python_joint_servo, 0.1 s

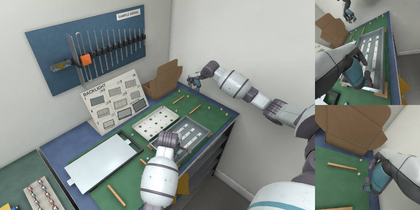R joints 41 46 -15 82 34 -71 25, 771 -560 951, 0 0 -100, 94 -34 0, 16, tips 24 33 133, 26 83 135, 9 54 93. L joints 40 24 -49 114 42 -74 -2, 531 -80 899, 0 -1 -100, -48 88 -1, 9, tips 24 -37 133, 27 -79 135, 9 -54 92. Torso joints 550. Base. Camera 162 448 1783, 52 -54 -65, -71 -70 1
right.servo_j([0.723, 0.801, -0.257, 1.435, 0.586, -1.232, 0.435])
right.gripper.move(0.016)
right.move_thumb(0.024, 0.033, 0.133)
right.move_index(0.026, 0.083, 0.135)
right.move_middle(0.009, 0.054, 0.093)
left.servo_j([0.701, 0.422, -0.858, 1.990, 0.729, -1.296, -0.035])
left.gripper.move(0.009)
left.move_thumb(0.024, -0.037, 0.133)
left.move_index(0.027, -0.079, 0.135)
left.move_middle(0.009, -0.054, 0.092)
torso.move(0.550)
base.move(0.000, 0.000, 0.000)

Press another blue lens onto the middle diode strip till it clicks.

right.move_thumb(0.024, 0.032, 0.133)
right.move_middle(0.008, 0.054, 0.093)
left.servo_j([0.681, 0.437, -0.817, 2.011, 0.659, -1.315, 0.072])
